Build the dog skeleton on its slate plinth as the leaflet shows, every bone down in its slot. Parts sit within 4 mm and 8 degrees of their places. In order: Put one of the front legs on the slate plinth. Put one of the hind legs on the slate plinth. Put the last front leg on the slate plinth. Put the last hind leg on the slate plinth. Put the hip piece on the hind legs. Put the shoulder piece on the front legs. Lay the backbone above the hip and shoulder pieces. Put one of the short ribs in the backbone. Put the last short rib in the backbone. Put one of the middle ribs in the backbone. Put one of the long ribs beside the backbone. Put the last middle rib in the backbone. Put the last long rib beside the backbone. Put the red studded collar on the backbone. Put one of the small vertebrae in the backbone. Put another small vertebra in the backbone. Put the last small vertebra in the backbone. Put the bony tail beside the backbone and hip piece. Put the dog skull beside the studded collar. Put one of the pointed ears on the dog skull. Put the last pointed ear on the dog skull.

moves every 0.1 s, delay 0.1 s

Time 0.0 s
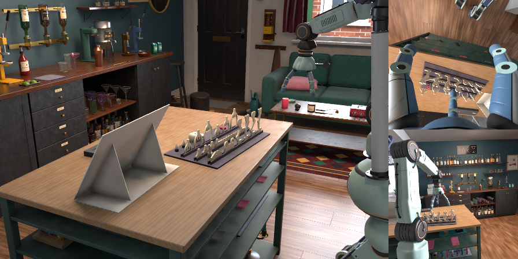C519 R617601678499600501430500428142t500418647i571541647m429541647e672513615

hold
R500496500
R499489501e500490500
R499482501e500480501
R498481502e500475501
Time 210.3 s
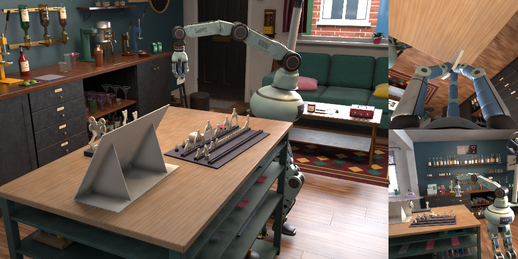C519 R475616833501600499411501546000t500489645i504504645m494504644e557554850

B439504499
B437504499
B433504499
B431504499
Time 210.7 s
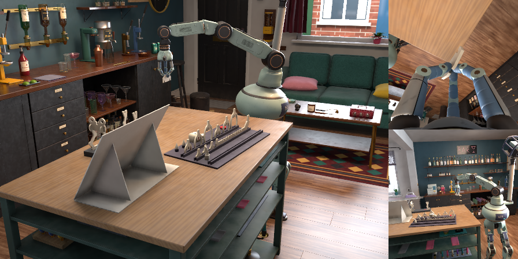C519 R452616847501600499412501547000t500489645i504504645m494504644e533554865

B429505499
B428505499
B426505499
B425505499
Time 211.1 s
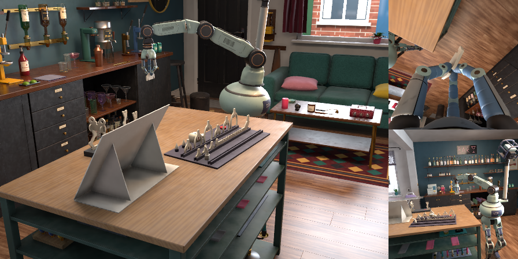C519 R425616864501600499412501547000t500489645i504504645m494504644e506554882

B426505499
B426505499
B428505498
B429505498
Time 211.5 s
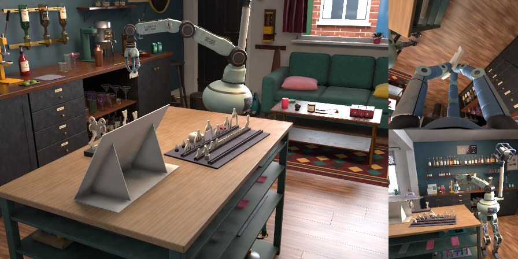C519 R401616880501600499412501547000t500489645i504504645m494504644e486554895

B430504499
B433504499
B436504499
B439504499
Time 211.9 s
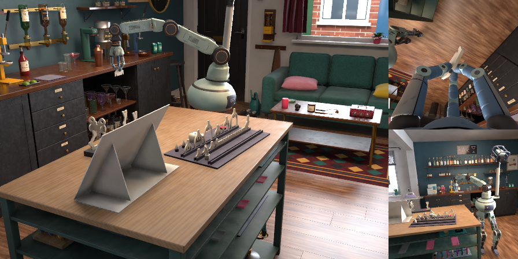C519 R372616899501600499412502548000t500489645i504504645m494504644e454554915

B443504499
B447504499
B450503499
B456503500
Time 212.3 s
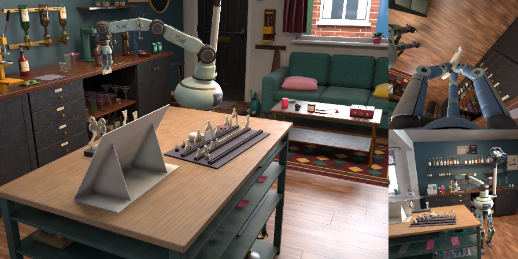C519 R351616912501600499412502548000t500489645i504504645m494504644e434554928

B460503500
B465502499
B470502499
B476501500
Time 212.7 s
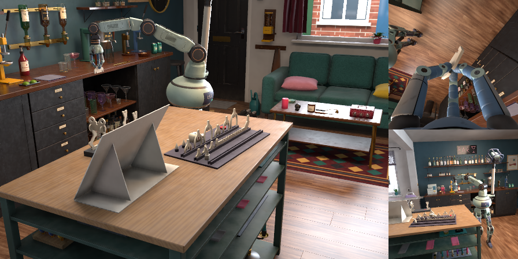C519 R337616922501600499412502548000t500489645i504504645m494504644e421554936

B482501500
B488501500
B494501500
B497500501
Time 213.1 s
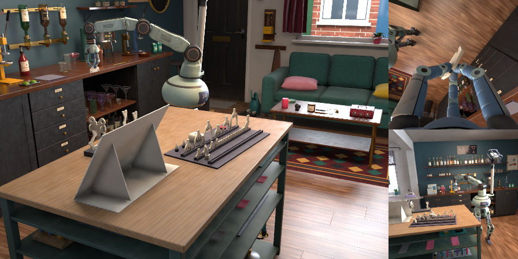C519 R331616925501600499412502548000t500489645i504504645m494504644e416554939

B497499506
B494499513
B489499520
B485499526
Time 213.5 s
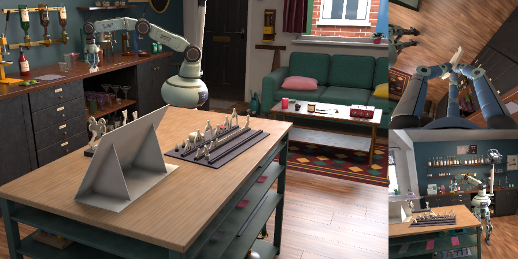C519 R330616922501600499411501546000t500489645i504504645m494504644e415554938

B482498533
B479498539
B476497545
B473496550
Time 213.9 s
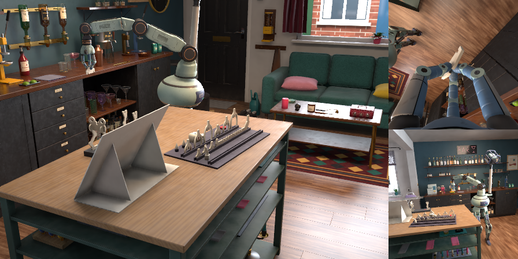C519 R327616907501600499407501536000t500489645i504504645m494504644e408554931

B470496555
B468496561
B465495566
B463494569
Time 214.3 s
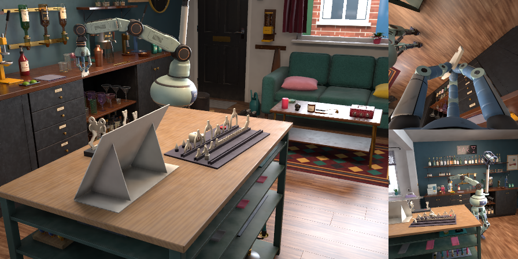C519 R324616886501600499402501522000t500489645i504504645m494504644e402554922

B461494573
B460494577
B458494579
B456493582
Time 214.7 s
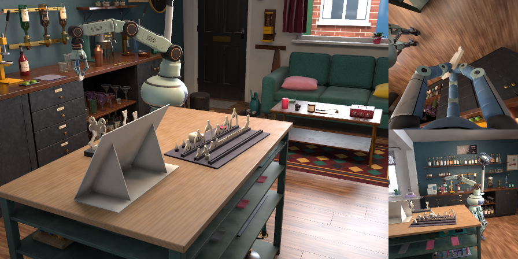C519 R327616854501600500400501500000t500489645i504504645m494504644e395554907

B456493583
B456493584
B455492585
B455492584
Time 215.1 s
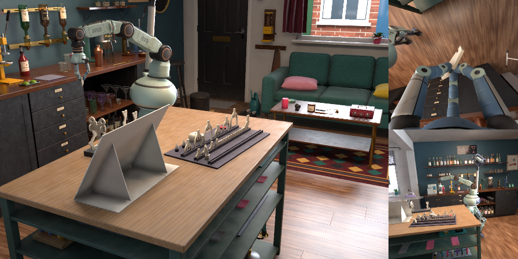C519 R339616820501600500403501475000t500489645i504504645m494504644e392554888

B455493585
B456493584
B456493583
B458494579
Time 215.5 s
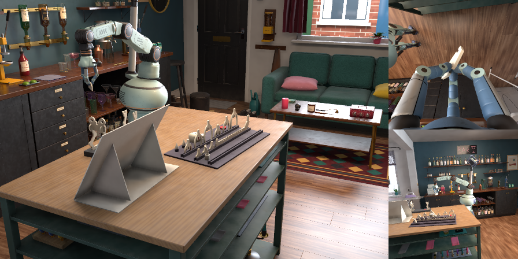C519 R362616786501600500414501449000t500489645i504504645m494504644e394554864

B459494578
B460494575
B463494569
B465495566
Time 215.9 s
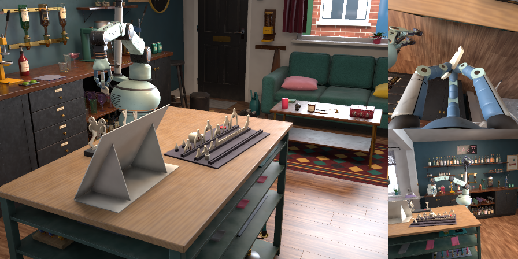C519 R387616764501600501428501430000t500489645i504504645m494504644e400554847

B467495562
B470496557
B473496551
B475497547
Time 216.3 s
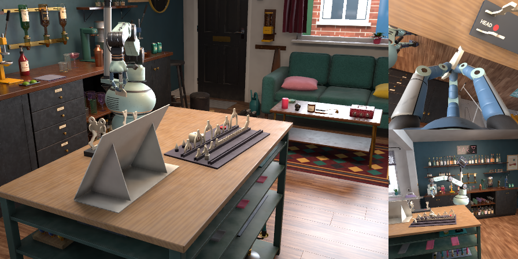C519 R407616752501600501440501420000t500489645i504504645m494504644e405554838

B478498541
B482498535
B485498528
B489499521
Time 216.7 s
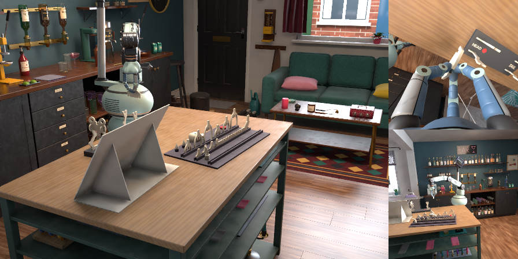C519 R424616745501600501451501413000t500489645i504504645m494504644e412554831

B492500514
B496500507
B495499502
B484498500
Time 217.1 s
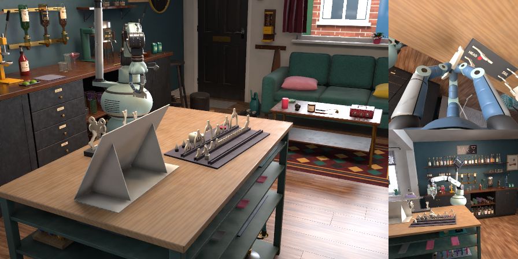C519 R431616743501600501455501411000t500489645i504504645m494504644e414554827

B468497500
B457496500
B457496500
B466497501
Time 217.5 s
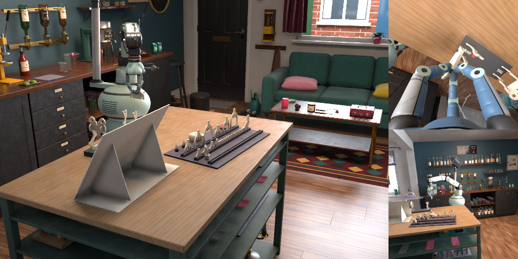C519 R425616730501600501455501411000t500489645i504504645m494504644e408554813

B483498501
hold
hold
hold
